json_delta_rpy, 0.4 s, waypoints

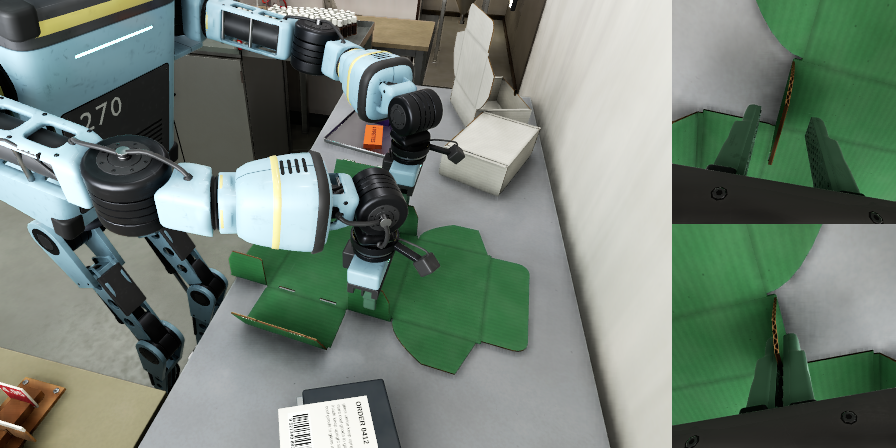R 640 -96 46, 2 2 -100, 4 -100 -2, 2. L 624 134 67, 0 0 -100, 6 -100 0, 39. Base. Camera 756 -536 600, -29 70 -65, 92 38 1

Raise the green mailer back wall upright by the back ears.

{"right": {"position": {"x": -11.2, "y": -1.2, "z": 10.4}, "rotation": {"roll": 0.3, "pitch": -13.9, "yaw": -0.2}, "grip": 0.00}, "left": {"position": {"x": -10.4, "y": -1.9, "z": 7.3}, "rotation": {"roll": -0.4, "pitch": 4.8, "yaw": -0.4}, "grip": 0.30}, "base": {"forward": -0.1, "left": 0.0, "turn_left": 0.0}}
